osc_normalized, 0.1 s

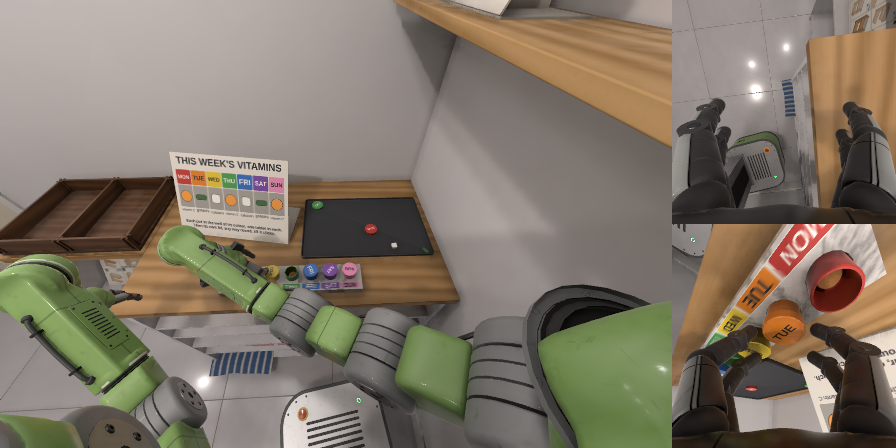R 507 171 65, 25 -36 -90, 81 59 -1, 59, tips 18 -37 147, 18 37 147, -18 36 146, -18 -36 146. L 384 503 107, 8 27 -96, 96 -29 0, 126, tips 18 74 147, 18 -74 147, -18 -74 147, -18 74 147. Base. Camera 109 -12 690, 64 -13 -76, -19 -98 0

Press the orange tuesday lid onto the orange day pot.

[0.012, -0.003, 0.063, -0.002, 0.002, 0.028, 0.07, 0.000, 0.000, 0.000, 0.000, 0.000, 0.000, 0.000, 0.000, 0.000, 0.000, 0.000, 0.000, 0.000, 0.000, 0.000, 0.000, 0.000, 0.000, -1.00, 0.000, 0.000, 0.000, 0.000, 0.000, 0.000, 0.000, 0.000, 0.000, 0.000, 0.000, 0.000, 0.000, 0.000, 0.000]
